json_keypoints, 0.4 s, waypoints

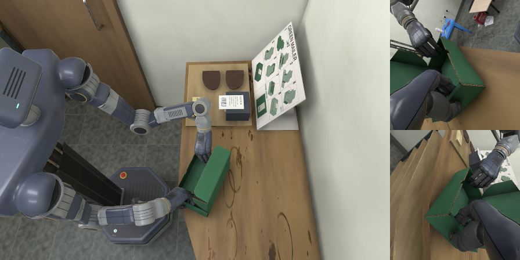R 441 -153 916, 38 -18 -91, 42 91 -1, 5, tips 15 39 123, 20 57 124, 4 59 124, -13 58 122, -28 58 109. L 539 57 916, 38 -17 -91, 42 91 1, 4, tips 16 -39 123, 20 -58 124, 5 -59 124, -12 -59 122, -28 -58 109. Base. Camera 573 -383 2022, -8 46 -89, 100 2 -8
{"right": {"points": [395.8, -130.7, 1025.3, 436.1, -163.9, 916.6, 446.4, -141.6, 916.4], "thumb": [15.3, 38.5, 122.9], "index": [20.1, 57.5, 124.1], "middle": [4.0, 58.7, 123.8], "ring": [-12.7, 58.5, 121.7], "little": [-27.6, 58.3, 109.1]}, "left": {"points": [493.2, 77.6, 1024.8, 544.3, 68.3, 915.9, 534.0, 46.1, 915.8], "thumb": [16.1, -38.7, 122.5], "index": [20.4, -57.9, 123.9], "middle": [4.8, -58.6, 123.9], "ring": [-12.0, -58.7, 121.5], "little": [-27.9, -58.3, 109.2]}, "base": [0.0, 0.0, 0.000]}

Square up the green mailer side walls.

{"right": {"points": [395.6, -129.9, 1025.9, 437.1, -160.7, 917.2, 445.5, -142.6, 917.1], "thumb": [17.6, 60.5, 113.4], "index": [19.9, 45.7, 119.2], "middle": [4.1, 55.6, 122.5], "ring": [-11.8, 54.6, 119.9], "little": [-27.5, 58.3, 109.1]}, "left": {"points": [492.4, 75.7, 1025.2, 542.6, 64.5, 916.3, 534.2, 46.4, 916.2], "thumb": [18.0, -59.8, 113.2], "index": [19.9, -47.5, 119.9], "middle": [4.9, -53.8, 121.9], "ring": [-11.7, -55.7, 120.4]}, "base": [30.2, 78.6, -0.090]}
